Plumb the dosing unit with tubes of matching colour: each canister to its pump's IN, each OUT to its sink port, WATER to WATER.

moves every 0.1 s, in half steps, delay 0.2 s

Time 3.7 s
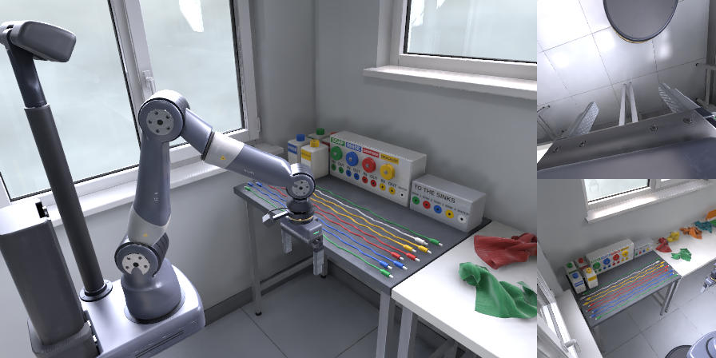C525 R515658453500600499441501581110e443554452

hold
B502501500
B507504500
B514508500
B522512500
B529516500
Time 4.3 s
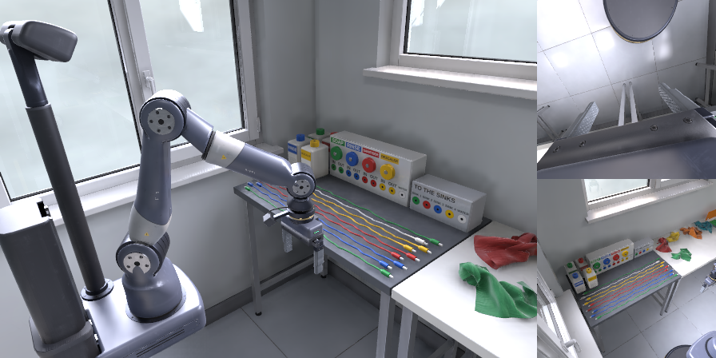C525 R516658455500600499441501581110e444554454

B536520500
B541523500
B546526500
B550528500
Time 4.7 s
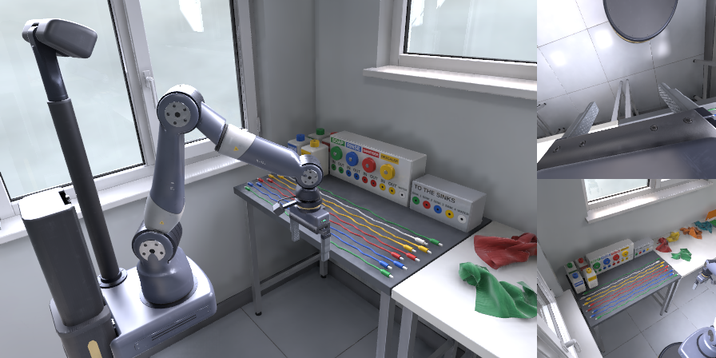C525 R523658469500600499441501581110e450554466

B554530501
B557532501
B561534500
B561534500
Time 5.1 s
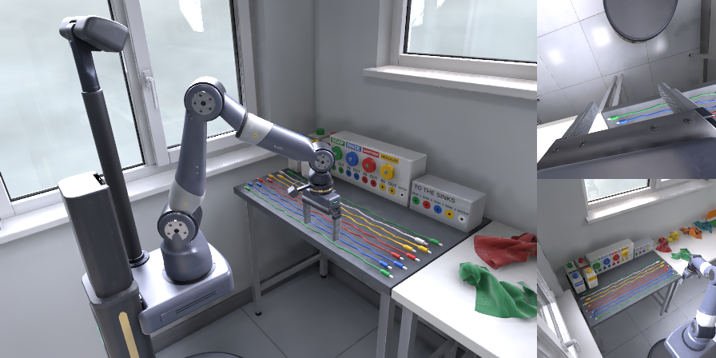C525 R533658492500600499441501581110e460554488

B561534500
B560534500
B559533500
B557532500
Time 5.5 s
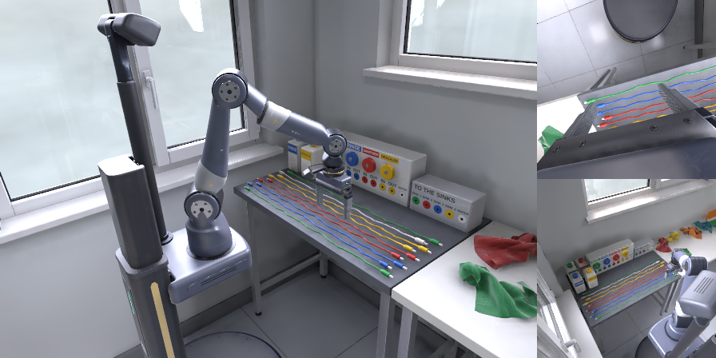C525 R546658521500600499441501581110e473554516

B554530500
B551528500
B546526501
B541523501
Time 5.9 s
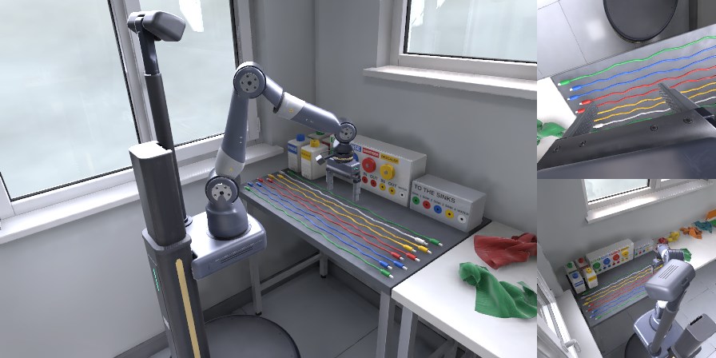C525 R558658546500600499441501581110e485554543

B535520500
B529516500
B522513500
B515508500
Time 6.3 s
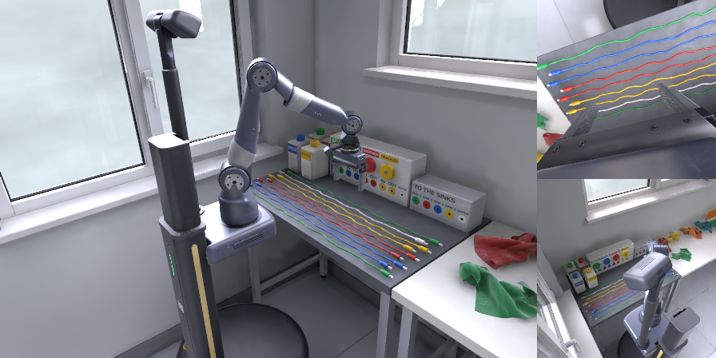C525 R566658564500600499441501581110e493554561

R497498497 B507504500
hold
hold
hold
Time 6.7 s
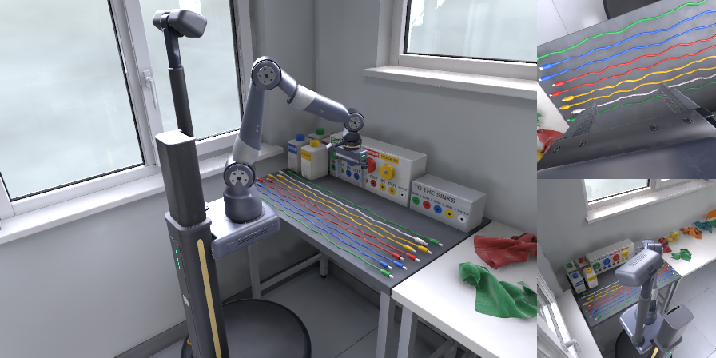C525 R569658570500600499441501581110e497554569

hold
E497502
E479511
E450526
E422540
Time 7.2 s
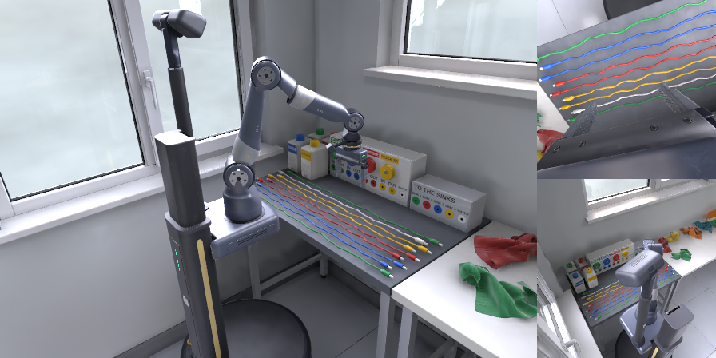C525 R569658570500600499441501581110e497554569

E411546
E422541
E450526
hold
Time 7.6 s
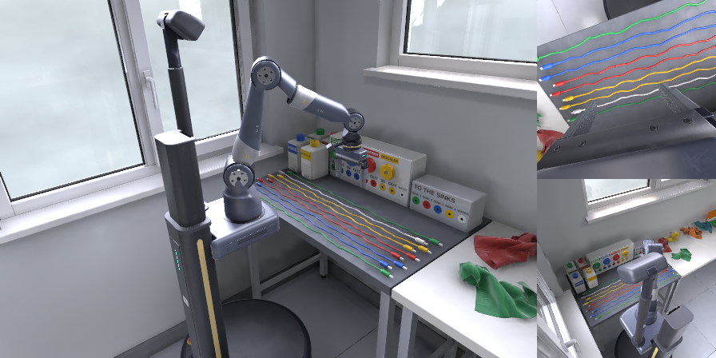C525 R569658570500600499441501581110e497554569

hold
hold
hold
hold
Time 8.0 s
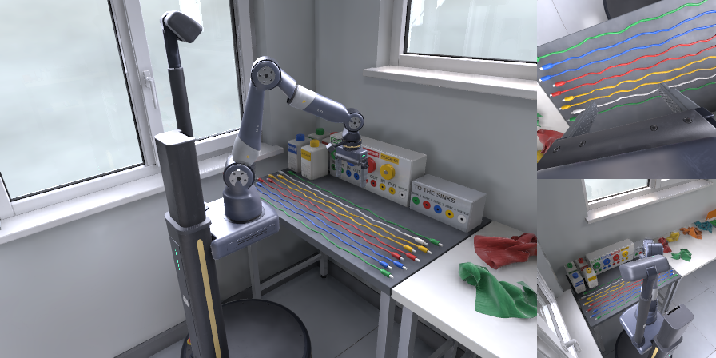C525 R569658570500600499441501581110e497554569

hold
R494498517501498498460
R491496540503496497460
R484492574507492494460
R476490599510490492467
R472488617511490490500
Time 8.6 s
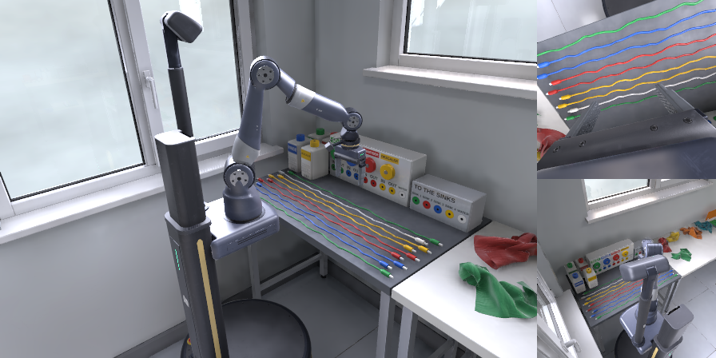C525 R568657574501600500440500580097e495553570

R471488621513488491500
R472488624514486489500
R473488622514488489500
R473486622513488491500
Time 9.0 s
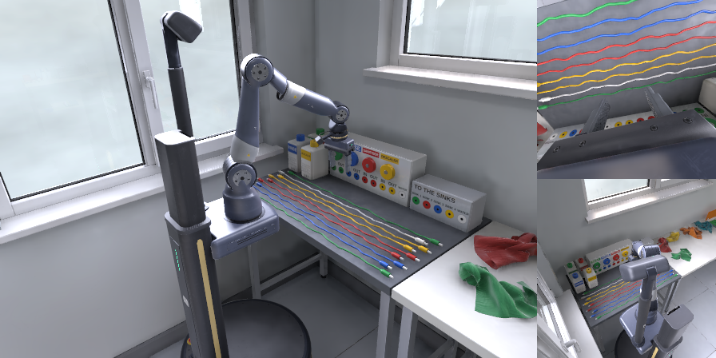C525 R563655598507599508433499575064e489552574

R472486624513488491500
R471486625514488489500
R471486625514488489500
R471486625513486491500
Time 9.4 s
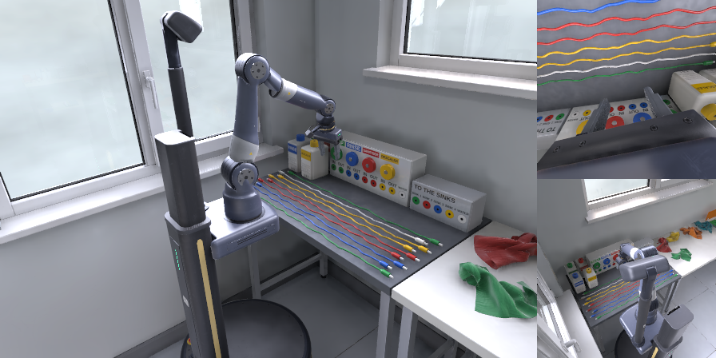C525 R557652624514597518427498568064e485551578

R473486626513486491500
R473486626514488489500
R472486624514488489500
R472486619513488491500
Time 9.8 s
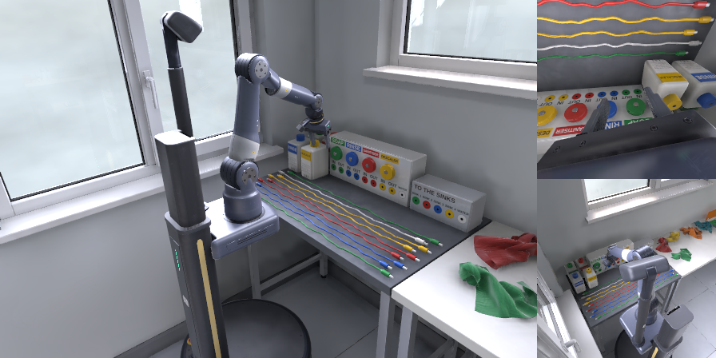C525 R551650652520594528420499561064e485552585

R475488612512488492500
R484492578510492493500
R492494547507496494500
R495494524
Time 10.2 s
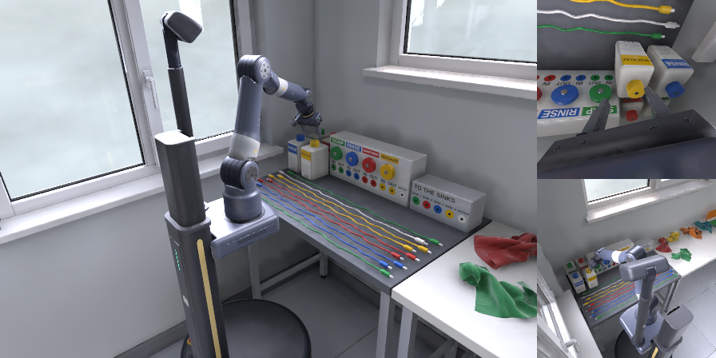C525 R545647678523590538415500553064e486555595

R498496510503498499500
R499498502
hold
hold
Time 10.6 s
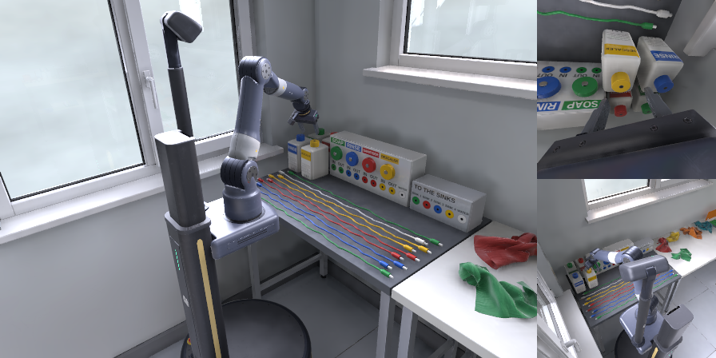C525 R543646685525588541414500551064e487556598

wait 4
R500498496
hold
hold
hold
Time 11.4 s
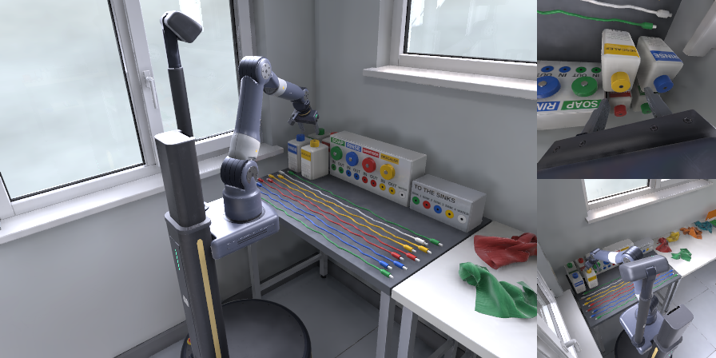C525 R543646685525588541414500551064e487556598

R503508497
R508518497
R514534498
R519544502
R517548510
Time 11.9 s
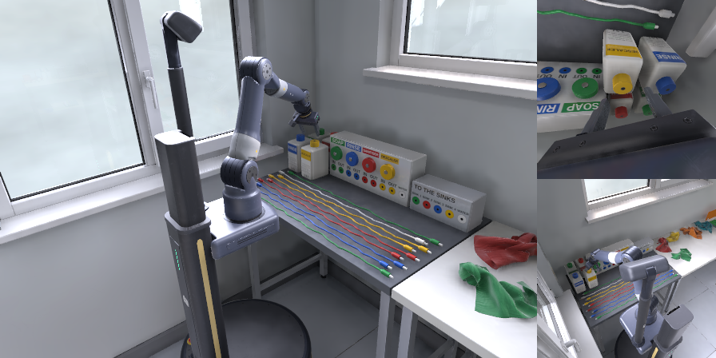C525 R544649685525588541414500551064e487557598

R515546516
R511540514
R508528510
R506518507
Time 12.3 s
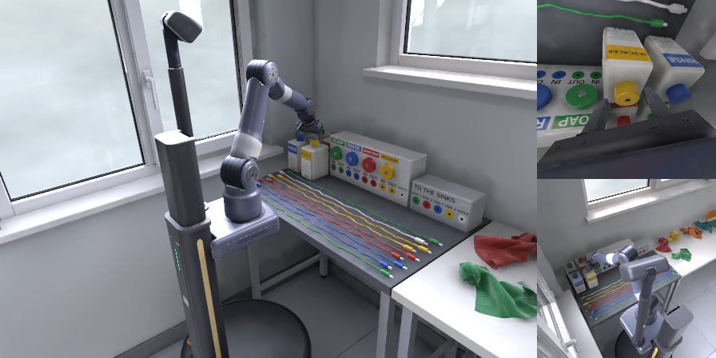C525 R548660687524588541414500551064e492560604

R503510503
hold
R500500500
hold
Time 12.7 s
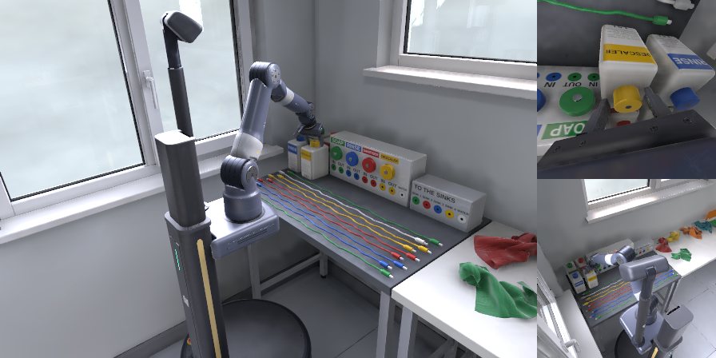C525 R549663689525588541414500551064e495563608

hold
R499500497500500500460
R499500497500500500460
R499500497500500500460
R498500499500500500460
R501500498500500500460
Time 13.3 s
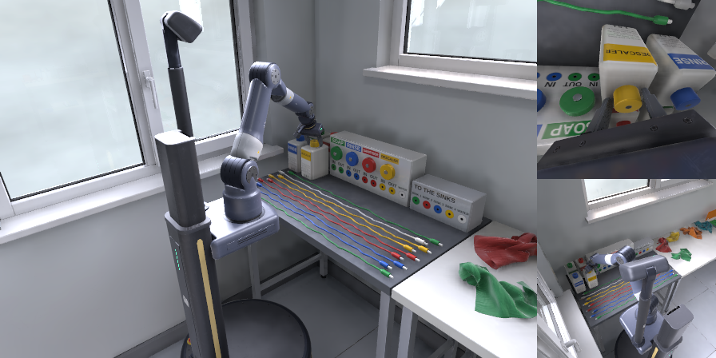C525 R549663689525588541414500551049e495563608

R501500498500500500490
R501500498500500500490
R501496498500500500490
R500490500
R496484505
R491480509
R486478516
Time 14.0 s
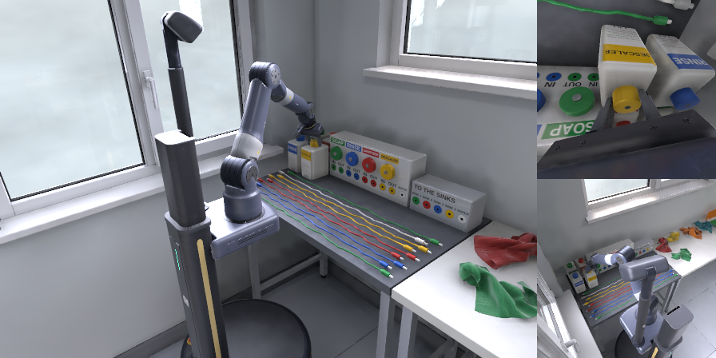C525 R549663689525588541414500551043e494563608

R485480517
R486490516
R488490508
R492492503
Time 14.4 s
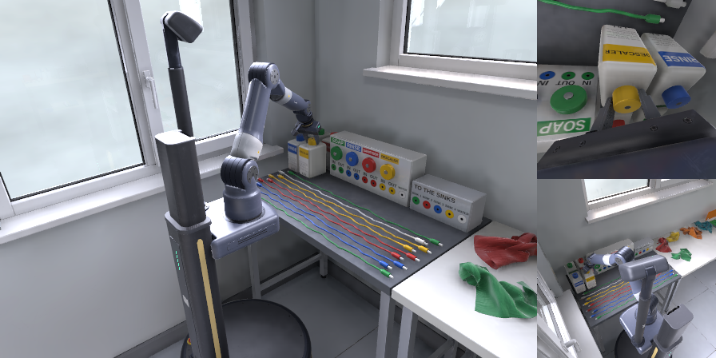C525 R546662693525588541414500551043e493563609

R498498499
R500504496
R500500496
hold
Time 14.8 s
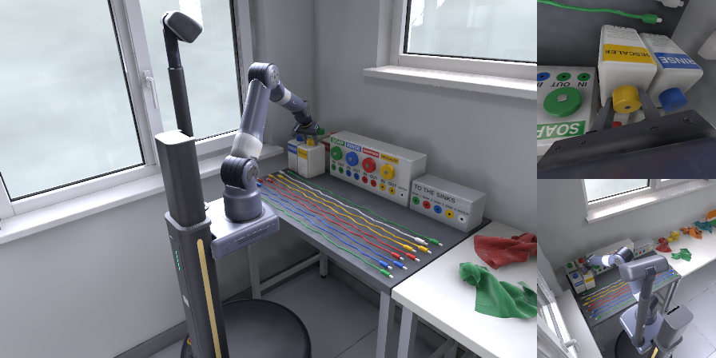C525 R545663695525588541414500551043e493564611

hold
R500490496
hold
hold
hold
R498490495
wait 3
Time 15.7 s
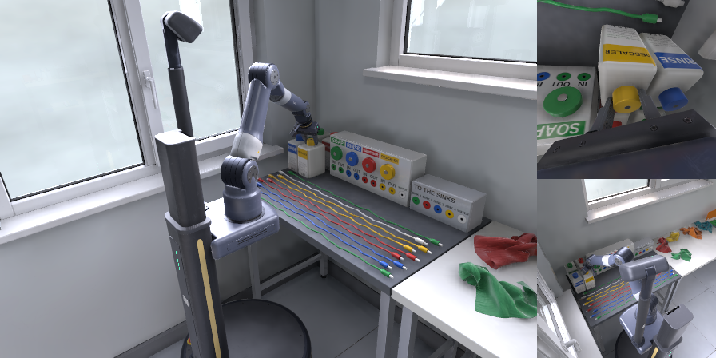C525 R545663695525588541414500551043e493564611

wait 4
R499498497500500500523
R499502497
R498512495
R500512496499500502500
